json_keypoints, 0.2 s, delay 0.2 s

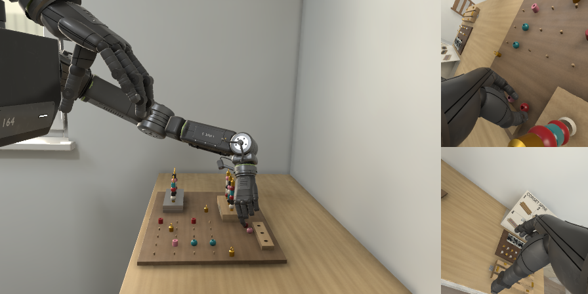R 434 -308 377, 0 0 -100, 100 0 0, 81, tips 13 -10 103, 18 89 104, 3 90 105, -11 90 102, -24 88 86. L 607 185 40, 18 15 -97, 9 98 17, 14, tips 13 -20 105, 13 -58 106, 5 -37 63, -8 -34 55, -18 -33 50. Base. Camera 608 -710 416, -8 98 -20, 100 9 3
{"right": {"points": [434.4, -308.5, 497.5, 383.8, -308.4, 377.6, 484.4, -308.4, 377.4], "thumb": [12.5, -10.4, 103.3], "index": [17.7, 89.0, 104.3], "middle": [3.3, 89.6, 105.3], "ring": [-10.5, 89.9, 102.2], "little": [-23.7, 87.9, 85.8]}, "left": {"points": [585.0, 166.5, 156.1, 608.6, 201.9, 42.6, 605.6, 168.1, 36.7], "thumb": [12.8, -20.2, 104.9], "index": [12.9, -57.8, 105.7], "middle": [5.3, -36.7, 62.8], "ring": [-8.3, -33.8, 55.0], "little": [-17.5, -32.7, 49.7]}, "base": [0.0, 0.0, 0.000]}

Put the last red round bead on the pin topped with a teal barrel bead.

{"right": {"points": [434.5, -308.8, 497.4, 384.0, -308.8, 377.5, 484.5, -308.8, 377.3], "thumb": [12.5, -10.3, 103.3]}, "left": {"points": [586.8, 170.0, 142.3, 611.2, 205.3, 29.0, 608.1, 171.6, 23.0], "thumb": [13.0, -20.3, 104.9], "index": [12.8, -57.9, 105.7], "middle": [5.2, -36.8, 62.2], "ring": [-8.3, -33.9, 54.8], "little": [-17.2, -32.7, 49.7]}, "base": [-0.1, 0.1, 0.000]}
